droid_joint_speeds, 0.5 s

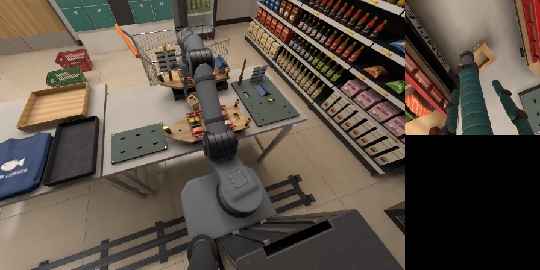R joints -8 10 54 51 -26 89 45, 704 7 102, 0 1 -100, -96 -28 0, 83. Torso joints 723. Base. Camera 5 148 726, 50 -16 -85, -30 -95 0

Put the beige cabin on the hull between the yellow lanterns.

[-0.03, 0.04, 0.02, 0.10, 0.06, -0.16, 0.05, 0.35, 0.000, 0.000, 0.000, 0.000]
